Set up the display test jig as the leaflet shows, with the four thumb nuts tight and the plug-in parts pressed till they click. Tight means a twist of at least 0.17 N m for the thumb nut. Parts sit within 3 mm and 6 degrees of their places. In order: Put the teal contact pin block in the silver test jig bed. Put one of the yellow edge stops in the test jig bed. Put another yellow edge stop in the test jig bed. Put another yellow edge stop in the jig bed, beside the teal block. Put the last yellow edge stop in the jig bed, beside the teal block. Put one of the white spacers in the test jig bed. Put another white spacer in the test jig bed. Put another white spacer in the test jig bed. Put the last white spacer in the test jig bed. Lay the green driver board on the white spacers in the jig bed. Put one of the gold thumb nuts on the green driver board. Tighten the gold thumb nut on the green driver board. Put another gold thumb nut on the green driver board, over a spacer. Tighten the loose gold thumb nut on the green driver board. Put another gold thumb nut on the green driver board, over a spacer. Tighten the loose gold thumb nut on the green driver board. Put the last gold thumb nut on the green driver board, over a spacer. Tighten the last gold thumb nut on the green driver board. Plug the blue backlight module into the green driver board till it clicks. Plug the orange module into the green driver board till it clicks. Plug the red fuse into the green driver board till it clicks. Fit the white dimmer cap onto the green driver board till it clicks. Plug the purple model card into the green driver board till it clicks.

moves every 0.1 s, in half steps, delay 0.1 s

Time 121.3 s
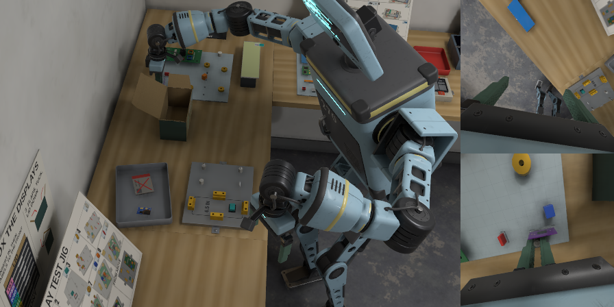C546 R442857691499600500494500400012e517784696 L534787458500600500446500584110e608754449

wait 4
R500478500
R500452500
R500424500
R500408500
R498398501
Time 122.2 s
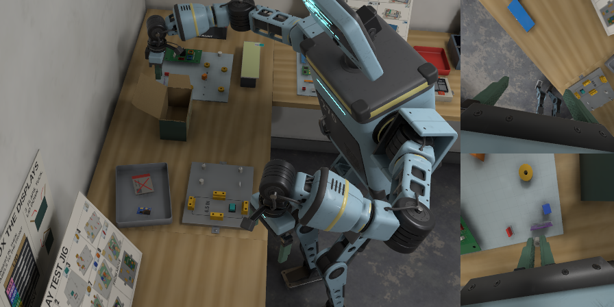C546 R442842691499600500494500400012e518778699 L534786458500600500446500584110e608754449

R500394500500500500500
R500392497
R504396492
R516406473
R530422451
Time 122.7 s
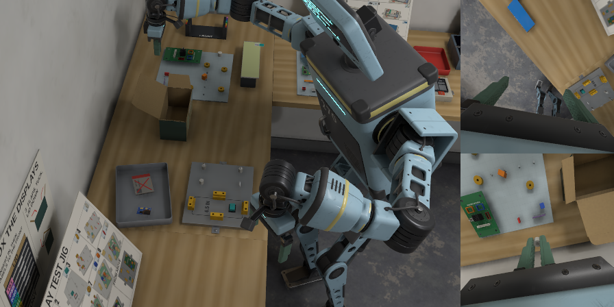C546 R444815689499600499494499400012e519771701 L534787458500600500446500584110e608754449

R543450430
R551476415
R556494408
R556500408
R556502405e500496500
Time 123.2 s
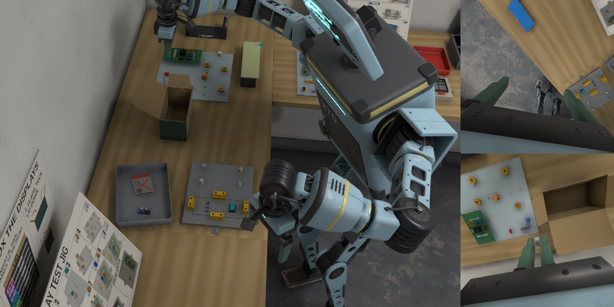C546 R457807667499600500494500400012e523770704 L534787458500600500446500584110e608754449

R556504405e497494497
R556502405
R556502405499498498500
R556502405
R556502408
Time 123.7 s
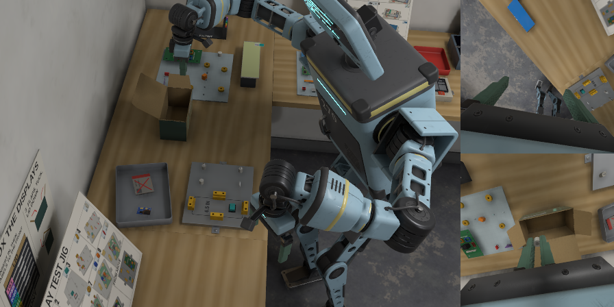C546 R472808642499600500495500400012e519770701 L534787458500600500446500584110e608754449

R556500408
R555500407
R555500407e463496453
R556500408
R556500408
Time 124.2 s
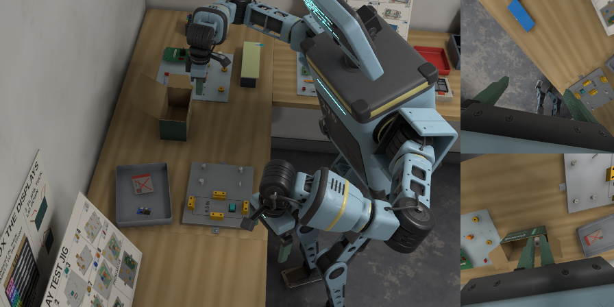C546 R487808618499600500495500400012e510770689 L534787458500600500446500584110e608754449

R556500408
R558500407
R558500407e464496417
R556500408e469492414
R556500408e474492410
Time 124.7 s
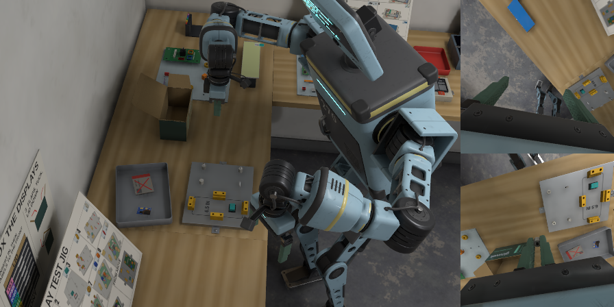C546 R503808593499600500495500400012e500769668 L534786458500600500446500584110e608754449

R556500408
R556502408
R553516411
R549534419
R536564441
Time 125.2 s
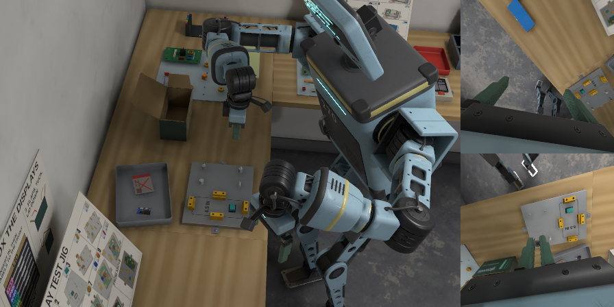C546 R517811569499600501495501400012e497770641 L534787458500600500446500584110e608754449

R522588464
R510602484
R502604496
R500596500
R500582500
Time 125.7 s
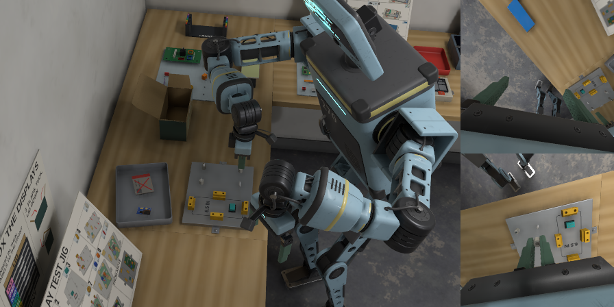C546 R520837564500600501495501400012e498784637 L534787458500600500446500584110e608754449

R500564500e504526505
R500546500
R500524500
hold
hold
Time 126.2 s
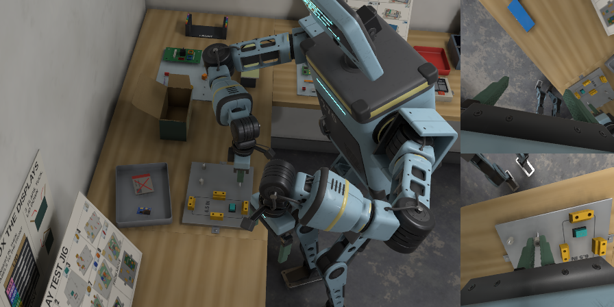C546 R520847564499600500495500400012e499789637 L534786458500600500446500584110e608754449

hold
R501502502
R501506502
R500510500
R500510500
R500510500
R500512500
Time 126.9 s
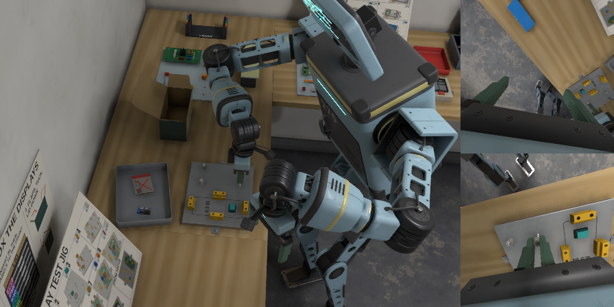C546 R520849564499600500495500400012e499790638 L534787458500600500446500584110e608754449

R500512500
R500510500
R500510500
R500510500
R500510500
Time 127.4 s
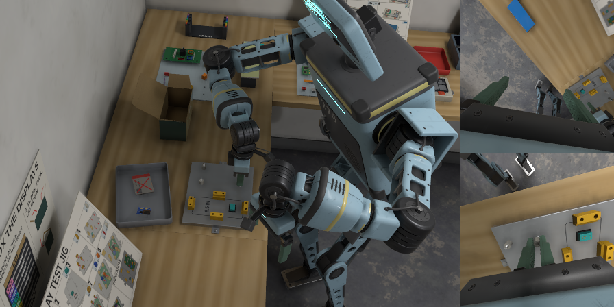C546 R520852564499600500495500400012e500791638 L534787458500600500446500584110e608754449

R500510500
R500510500
R500510500
R500512500
R500512500
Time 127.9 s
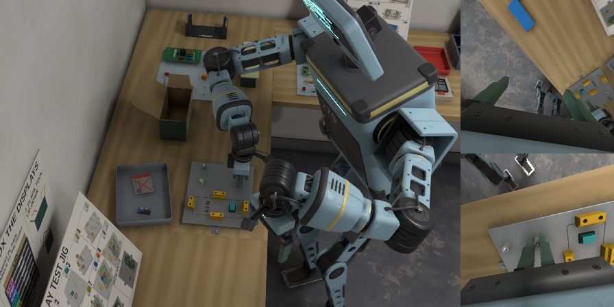C546 R520855564499600500495500400012e500793638 L534787458500600500446500584110e608754449

R500510500
R500514500
R500516500
R500500500
hold
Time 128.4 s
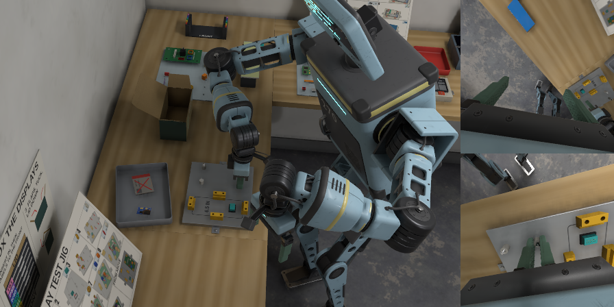C546 R520855564499600500495500400012e500793637 L534787458500600500446500584110e608754449

hold
hold
hold
hold
R500500500500500500510
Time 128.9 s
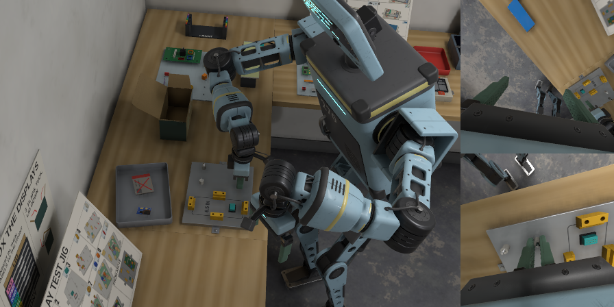C546 R520855564499600500495500400012e500793637 L534786458500600500446500584110e608754449

R500500500500500500509
hold
hold
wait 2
R500492500
R500470500500502500500
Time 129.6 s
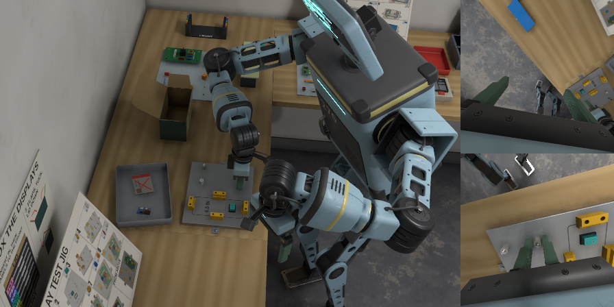C546 R520855564499600500495500400021e500793637 L534787458500600500446500584110e608754449

R500446500498508501500
R500422500498520501500
R498406501500532500540
R500398500502538499540
R498396501502538499540
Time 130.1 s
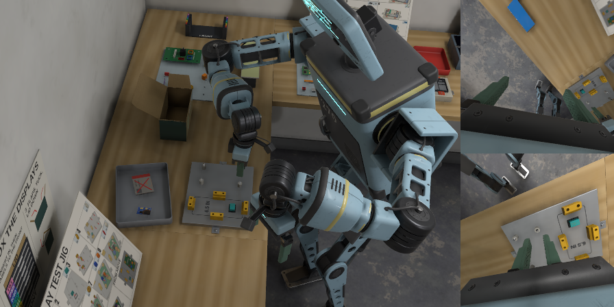C546 R520834564499600500474499403040e498783638 L534786458500600500446500584110e608754449

R498394504500538500540
R494400518500538500540
R484414543502538499534e495440541
R473436567502538499500e498434572
R469464587500538500500e505458595
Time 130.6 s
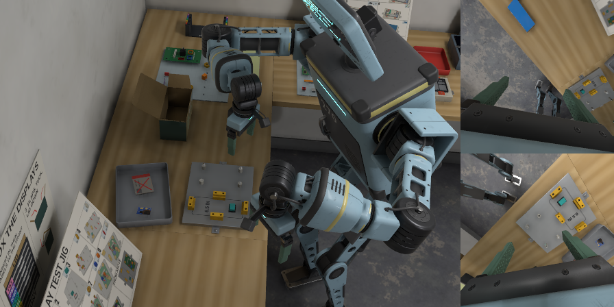C546 R517809573499600500442500419103e497767646 L534787458500600500446500584110e608754449

R465488598500538500500e512488607
R462498600500538500500
R462500600502538499500
R462500600502538499500
R462500600500538500500
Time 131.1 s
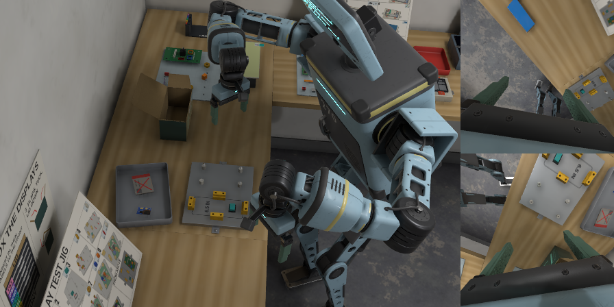C546 R507808599500600500417500444103e503767675 L534787458500600500446500584110e608754449

R464502601501538502500
R464502601501538502500e555498590
R464500601502538499500e559496586
R466500602502538499500
R466502602500538500500
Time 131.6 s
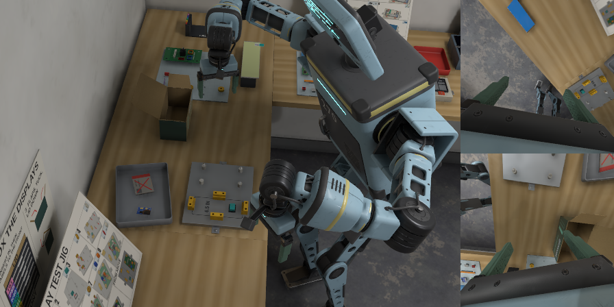C546 R497808626500600500403500477103e518767699 L534787458500600500446500584110e608754449

R467500601501538502500
R467500601501538502500
R467500601500538500500
R466500602500538500500
R467500604502538499500
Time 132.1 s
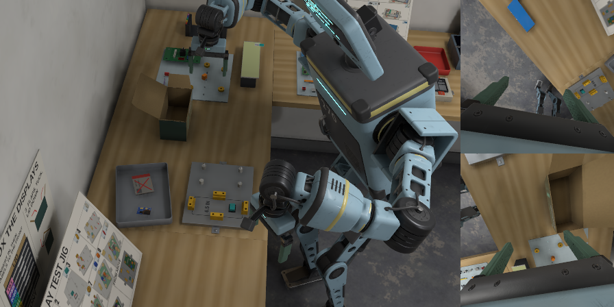C546 R488808654500600499401500513103e534768714 L534787458500600500446500584110e608754449

R467500604503540500500
R467500601501538502500
R467500601500538500500
R467500601500538500500
R467500601501538502500
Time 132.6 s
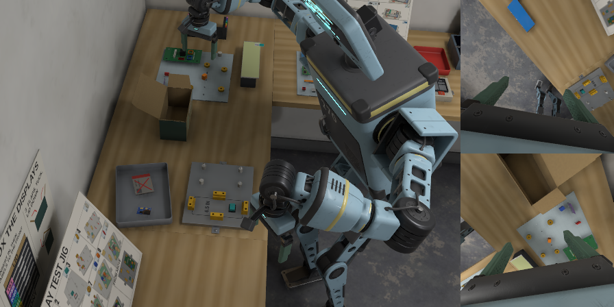C546 R479808681500600499412500547103e544768719 L534787458500600500446500584110e608754449

R467500601501538502500
R467502601500538500500
R467502601500538500500
R466500602501538502500
R466500602503538500500
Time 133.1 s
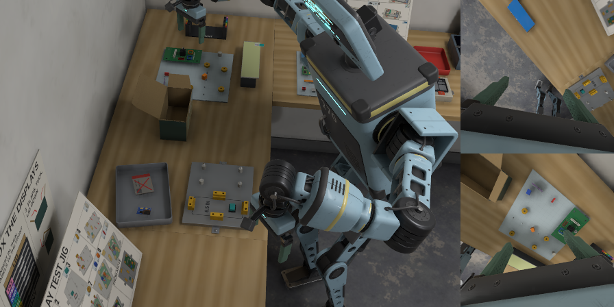C546 R471808709500600499434501575103e545767720 L534787458500600500446500584110e608754449

R466500599503538500500
R468508598501538502500
R469524594501538502500
R472548581501538502500
R480576554500538500500
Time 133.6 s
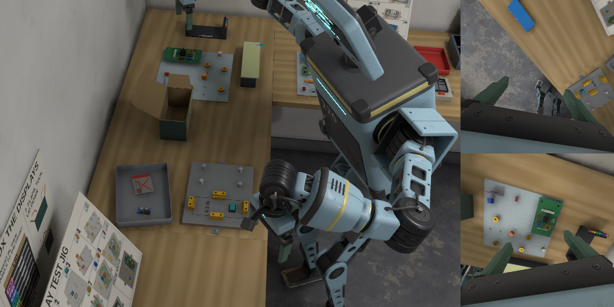C546 R463813734499600499464501593103e536769715 L534786458500600500446500584110e608754449

R488596529501538502500
R493604511501538502500
R498602501501536502500
R499594498500532500500e491514492
R499578498500526500500
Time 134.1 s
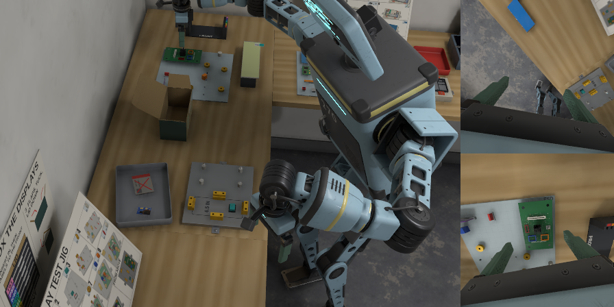C546 R461839738500600499497501600103e533774712 L534787458500600500446500584110e608754449

R499560498501516502500
R502542499500506500500
R502518499500502500500
R500504500
hold
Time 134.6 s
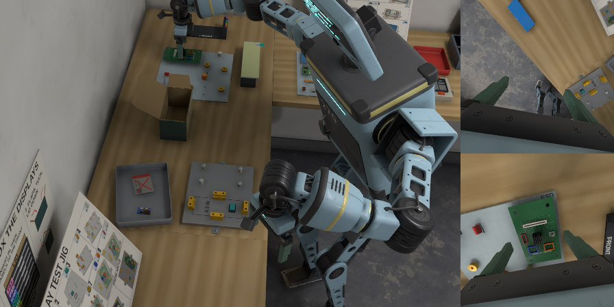C546 R461848738499600499505501600103e531776711 L534786458500600500446500584110e608754449

hold
R500518500
R503534500
R503538500
R501530502
R501518502
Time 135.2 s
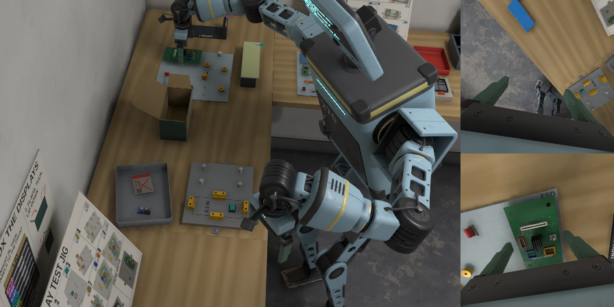C546 R461855738499600499505501600103e530779710 L534787458500600500446500584110e608754449

hold
hold
R500500500500500500460
R500500500500500500460
R500500500500500500460
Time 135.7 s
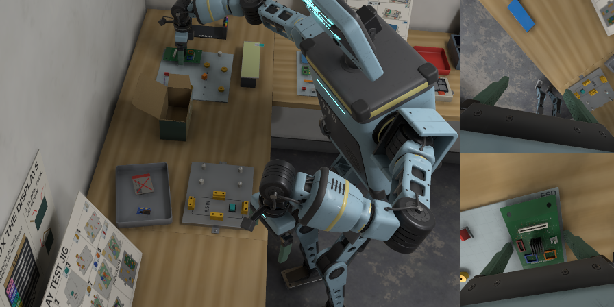C546 R461856738499600499505501600093e529779709 L534787458500600500446500584110e608754449

R500500500500500500490
R500500500500500500490
R500500500500500500490
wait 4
R500476500
R500450500
R500424500
